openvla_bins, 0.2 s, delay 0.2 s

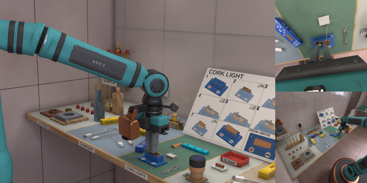R 48 191 1197, -2 98 21, 66 17 -73, 14. Camera 491, 1 -98 -22

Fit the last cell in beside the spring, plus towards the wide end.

126 123 131 128 128 128 33
